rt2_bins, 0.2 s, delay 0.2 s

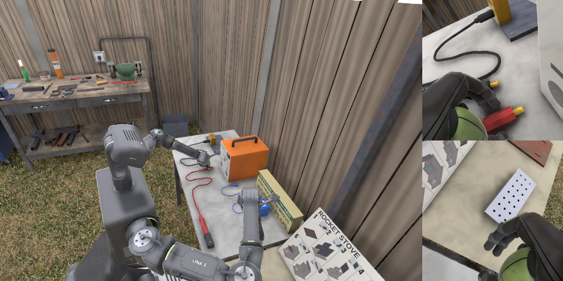R 452 -262 191, 17 35 -92, -21 -90 -38, 27, tips 14 25 124, 24 68 126, 6 67 125, -10 40 66, -22 39 59. L 572 372 19, 29 -5 -96, -17 -99 0, 34, tips 15 -22 125, 24 -71 125, 6 -71 125, -10 -40 66, -22 -39 59. Base. Camera 15 -667 1047, 40 73 -56, 89 -46 3

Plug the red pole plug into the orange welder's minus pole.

0 128 128 128 128 128 128 183 128 128 128 128 128 128 128 128 128 128 128 128 128 128 128 127 128 128 128 128 128 199 128 126 128 128 130 128 128 130 128 128 128 128 128 128 128 128 128 128
